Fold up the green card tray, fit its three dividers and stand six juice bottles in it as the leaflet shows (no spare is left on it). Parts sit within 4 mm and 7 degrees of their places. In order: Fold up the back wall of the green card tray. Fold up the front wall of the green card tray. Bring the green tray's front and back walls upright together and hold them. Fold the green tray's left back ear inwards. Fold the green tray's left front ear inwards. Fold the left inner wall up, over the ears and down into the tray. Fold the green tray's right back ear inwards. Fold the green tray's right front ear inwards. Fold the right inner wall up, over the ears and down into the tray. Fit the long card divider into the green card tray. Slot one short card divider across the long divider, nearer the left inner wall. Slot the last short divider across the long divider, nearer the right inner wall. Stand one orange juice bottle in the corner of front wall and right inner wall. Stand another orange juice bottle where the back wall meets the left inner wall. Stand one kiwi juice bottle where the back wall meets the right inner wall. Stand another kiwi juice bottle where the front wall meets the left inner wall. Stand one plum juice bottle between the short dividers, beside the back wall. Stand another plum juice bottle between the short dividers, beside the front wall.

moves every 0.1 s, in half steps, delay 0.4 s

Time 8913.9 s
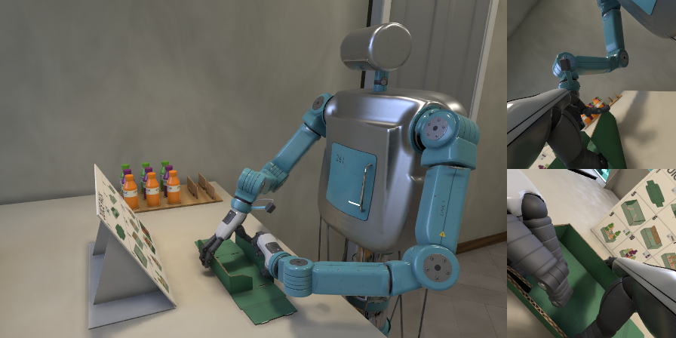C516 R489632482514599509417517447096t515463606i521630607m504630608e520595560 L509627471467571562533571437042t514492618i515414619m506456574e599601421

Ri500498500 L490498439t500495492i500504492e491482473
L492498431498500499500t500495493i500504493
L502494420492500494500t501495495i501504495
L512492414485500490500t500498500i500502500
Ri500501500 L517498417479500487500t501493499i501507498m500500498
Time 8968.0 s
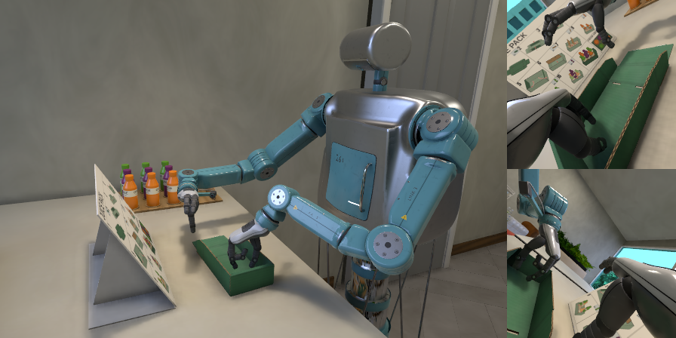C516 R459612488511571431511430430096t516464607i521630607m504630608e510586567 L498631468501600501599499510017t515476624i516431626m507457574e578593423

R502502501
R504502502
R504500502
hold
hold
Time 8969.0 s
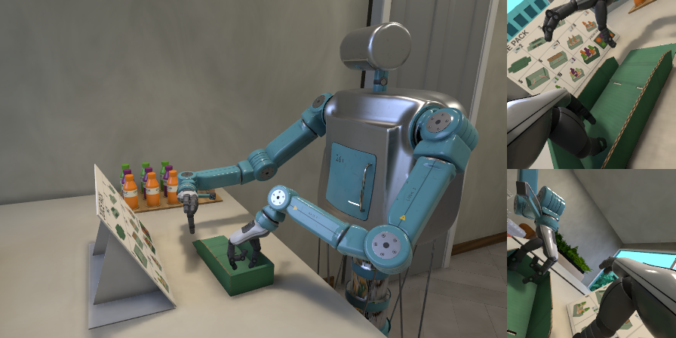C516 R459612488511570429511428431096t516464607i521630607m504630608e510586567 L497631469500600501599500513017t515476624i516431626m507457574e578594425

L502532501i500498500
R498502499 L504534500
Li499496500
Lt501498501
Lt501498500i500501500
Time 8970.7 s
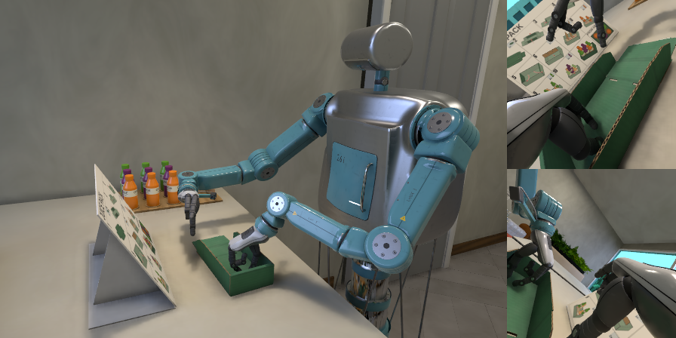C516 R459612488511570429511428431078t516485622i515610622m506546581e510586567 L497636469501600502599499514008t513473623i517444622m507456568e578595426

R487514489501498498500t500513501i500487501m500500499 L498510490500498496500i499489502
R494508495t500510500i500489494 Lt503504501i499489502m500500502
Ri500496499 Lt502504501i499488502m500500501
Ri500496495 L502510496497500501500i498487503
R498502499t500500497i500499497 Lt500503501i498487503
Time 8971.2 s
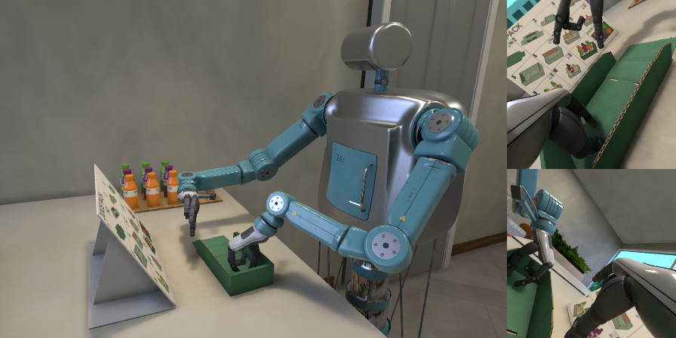C516 R459612488511570429511428431066t515491624i515600625m506543575e510586565 L497636469502600502599498515010t514473623i516440623m506457569e578595426

Rt500501498 Li498487503
Rt500504495i500501500 Li498486502
Rt500504500i500497500m500500499 L498502499500500500500t499498500i498487502
Rm500500497 Li498488501
Rt500502501
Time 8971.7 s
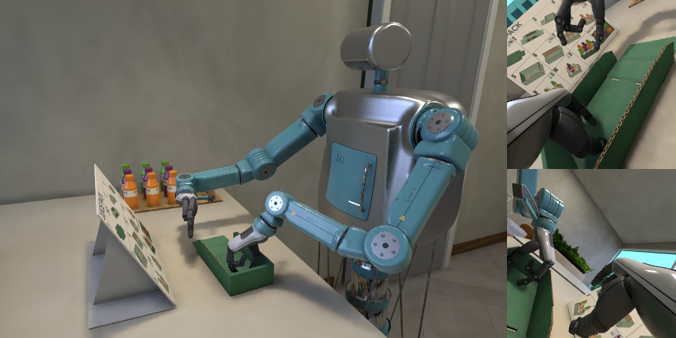C516 R458613487512570429511428431046t515504624i515586621m506544574e509585564 L497636469502600502599497515016t517477625i516436624m506457574e578595426

Rt500502499m500500497 Lt499499499i499496500
Rm500500497 Li499498500
R498506499t500504499i500496499m500500497 L500506496500500496500i499500500
R496514496502500501500t500498497i500503500m500500504 L500510491498500490500i500501500
R495522493504502502500t500498501i500501500 L500516487496498489500i500502500
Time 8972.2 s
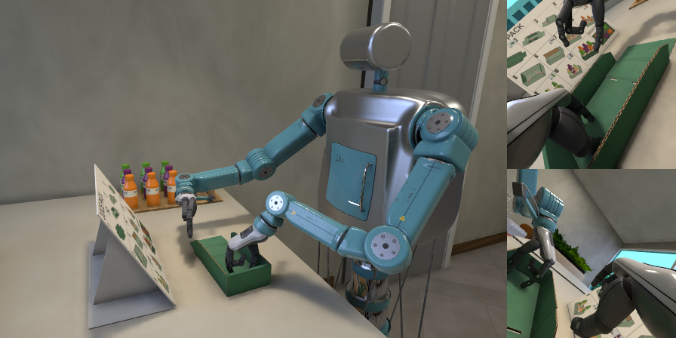C516 R458614487512570429511428431041t516508623i515583620m506544572e509585564 L497635469501600502599498515021t516477625i514424626m506457574e578595426

R496526494t500502501i500498500m500500502 L502526487i500503500
R497522496500502500500t498498498i500503500m500500502 L505534489i499503500
R497510496500502500500t500499496i500503500m500500501 Li499502500
R499504497 Li499502500
R498502499
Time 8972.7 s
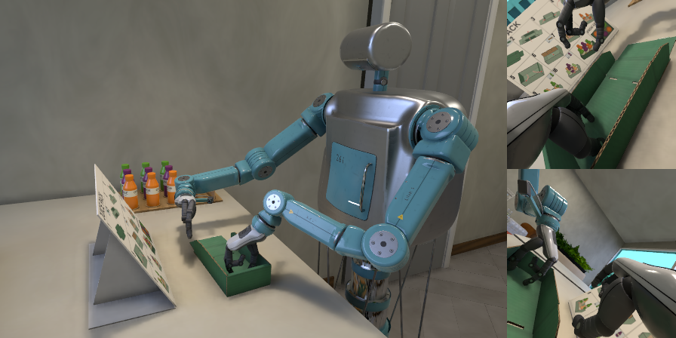C516 R457615487512570430512429431038t516510621i515583619m506543571e508584562 L496635468504600502599496514020t515476624i515425626m506457574e577594426

Rt500499500 Li499502500
R496502498
R494518495 L513534491497498492500
R491534491 L513536491497500496500
R502534496 L513538491497500496500i499503501
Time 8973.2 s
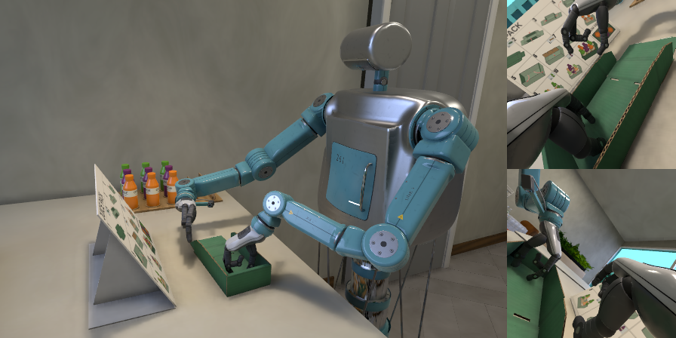C516 R457619486511571430511429430042t515508618i515586619m506544574e509584561 L495635468502600502599498514018t515476624i515429625m506457574e577594427

R517524506 L513538491496498494500
R536518518
R549512518
R557506506 Lt500499501i500503500
R557504488
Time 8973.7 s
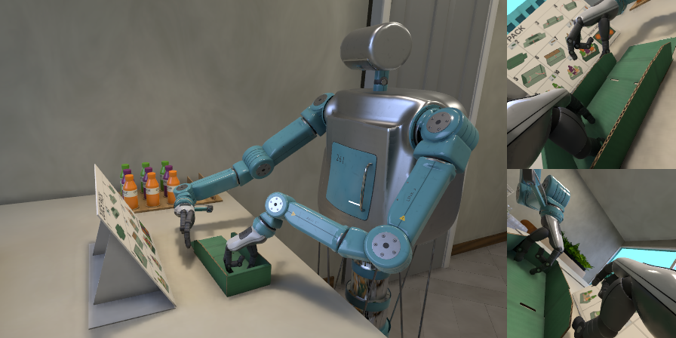C516 R457623485511570430511429430042t515507619i515586619m506544574e507581556 L495636468499600502599501514018t515476624i515429625m506457574e578595426

R547504468
R534504450
R514502442t502500500 Li500504499
R497502445
R492500471498498499500 Lt501500500
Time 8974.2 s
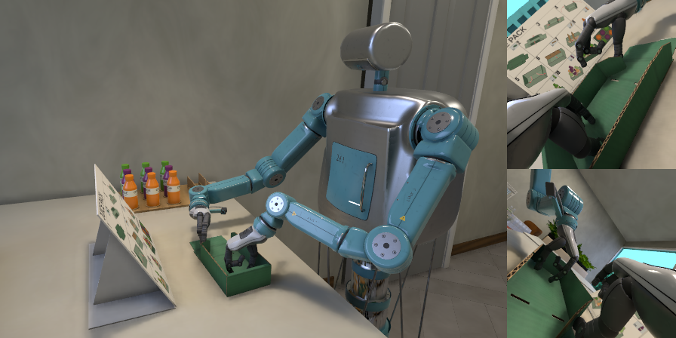C516 R469626487510571430511430430042t514507619i515586619m506544574e519594568 L495635468498600501599501514017t515476624i515430626m506457574e578595426

R496500504500496500500
R502500546500492500500e494496535 Li500505499
R507498575500486500500 Lt500501500
R511498595500480500500t499500500
R511498598500476500500 L512538490i500506500
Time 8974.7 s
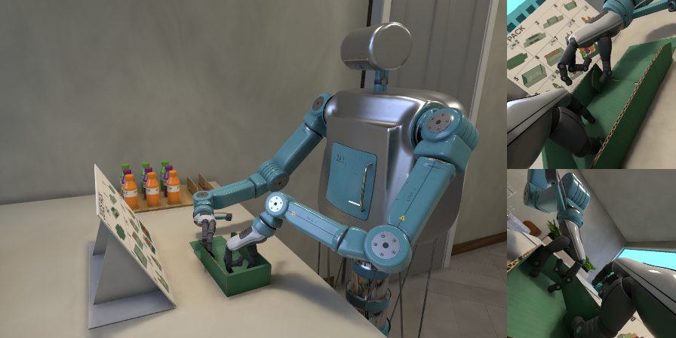C516 R473626476511571430511429430043t516507619i515586619m506544574e520595562 L495635468499600501599500514017t515475625i515429626m506457574e578595426

R512500596501474498500
R517500591501474498500
R531500576501478498500
R548500560501484498500
R556502544500488500500 Lt500499501i500505499
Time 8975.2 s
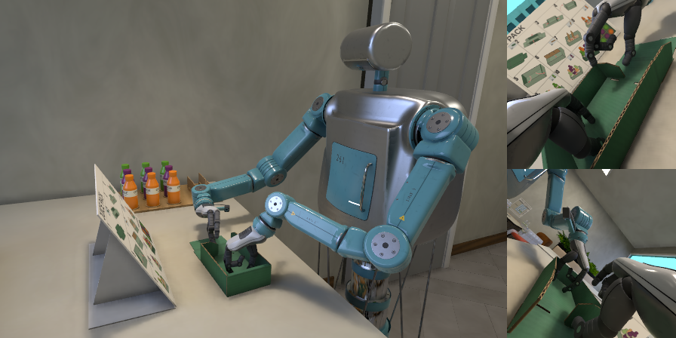C516 R476625495520571432521429432043t516507619i515586619m506544574e519593573 L495636468499600501599500514018t515476624i515430625m506457574e578595426

R556500530500488500500
R547500504 Li500506499
R536498478499496497500e517508511
R526498457e509508496
R518500451
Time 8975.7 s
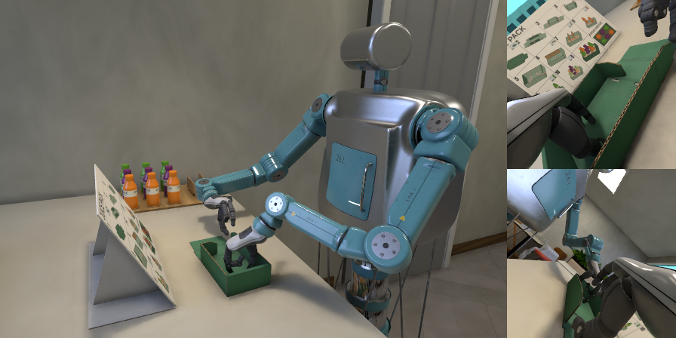C516 R486625514531571437532430436043t515507619i515586619m506544574e523593585 L495635468499600501599501514018t515476624i515430626m506457574e578595426

R496502455
R473506464
R458508463 Lt499501500
R456508458
R468506448
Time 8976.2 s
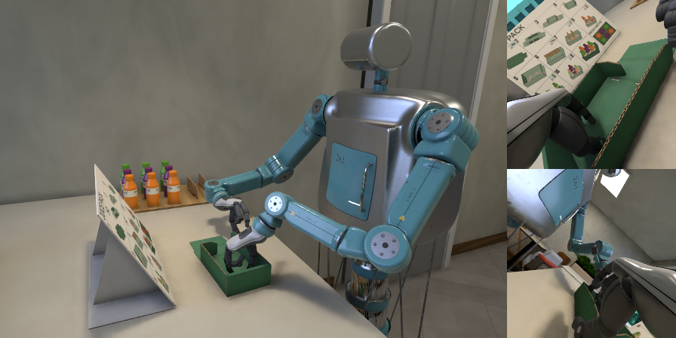C516 R496625509534571438534429438043t515507619i515586619m506544574e527596587 L495635468500600501599500514017t516475625i515431625m506457574e578595426

R487504442
R508504444t498500500
R528502449
R539502463t498501500 Li501505500
R542502479
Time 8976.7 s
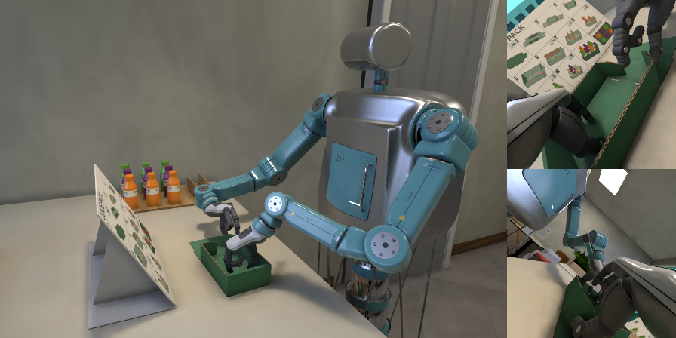C516 R489626500534570438534429438043t516507619i515586619m506544574e520594574 L495635468500600501599500515017t516476625i515431625m506457574e578595426

R528500489500500500500
R511500496 Lt498500500
hold
Rt501500500 Li500504499
Rt502500500 Lt497500500
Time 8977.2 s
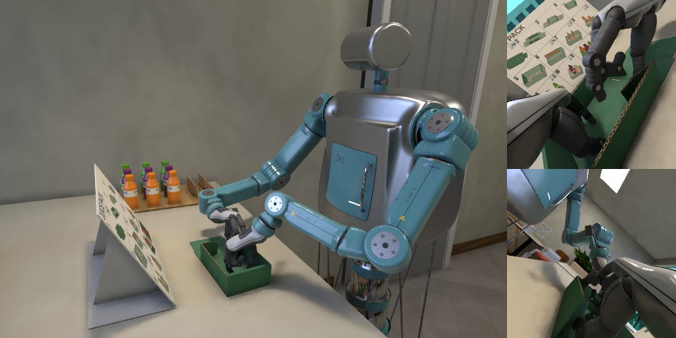C516 R495626488534571438534429438043t514507619i515586619m506544574e523597571 L495635468500600501599500515017t516476625i515431625m506457574e578595426

hold
Li500504500
R495504497
Rt502500499
Lt497500500
